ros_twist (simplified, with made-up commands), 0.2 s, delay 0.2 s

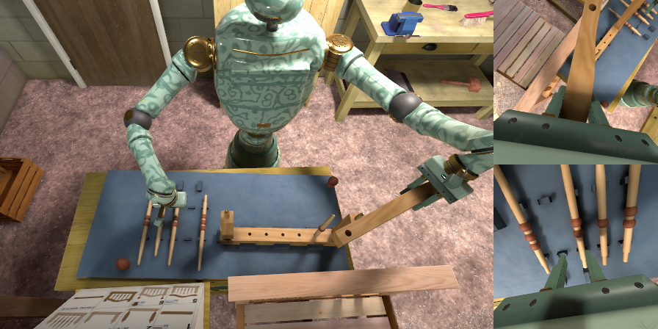R 473 -359 103, -12 4 -99, -6 -100 -3, 34. L 611 328 413, 15 -39 -91, -93 -36 0, 37. Base. Camera 859 -162 1064, -50 7 -86, 7 100 4

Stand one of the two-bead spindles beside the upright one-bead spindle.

right_twist: {linear: {x: -0.003, y: -0.005, z: -0.027}, angular: {x: 0.00, y: 0.08, z: -0.04}}
right_gripper: {position: 0.034}
left_twist: {linear: {x: 0.000, y: 0.000, z: 0.000}, angular: {x: 0.00, y: 0.00, z: 0.00}}
left_gripper: {position: 0.000}
cmd_vel: {linear: {x: 0.000, y: 0.000}, angular: {z: 0.00}}
